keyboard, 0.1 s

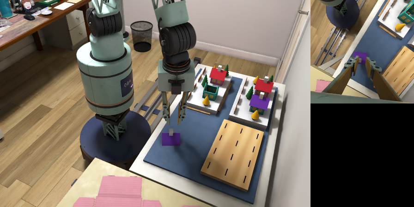R 71 715 736, 1 100 2, 100 -1 -2, 29. Camera 1629, 0 66 75, 100 0 0

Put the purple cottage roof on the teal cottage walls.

> a2 f5 s2
